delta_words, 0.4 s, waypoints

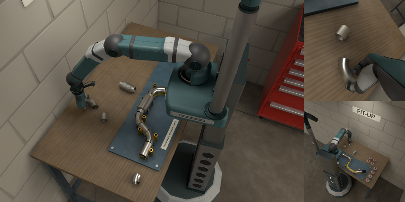R -375 1286 963, 10 80 59, -14 60 -79, 18, tips 15 23 124, 15 67 125, 6 44 69. Base. Camera 2162, 0 80 60, 100 0 0

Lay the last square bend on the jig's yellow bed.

R up 30 close 15t502526492i504477491m500500497 B500500500
